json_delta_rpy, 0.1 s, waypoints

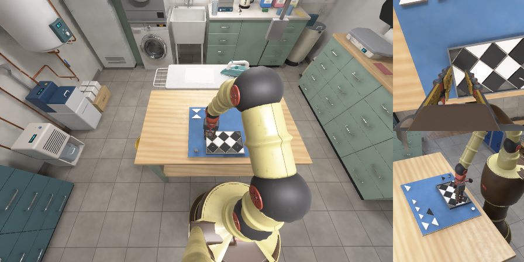R 509 101 960, 0 0 -100, -12 -99 0, 35. Base. Camera 43 193 1809, 51 0 -86, 0 -100 0

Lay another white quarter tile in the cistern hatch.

{"arm": {"position": {"x": 104.6, "y": 1.1, "z": 1.0}, "rotation": {"roll": 0.1, "pitch": 0.1, "yaw": -31.4}}, "base": {"forward": -0.2, "left": 0.3, "turn_left": 0.0}}
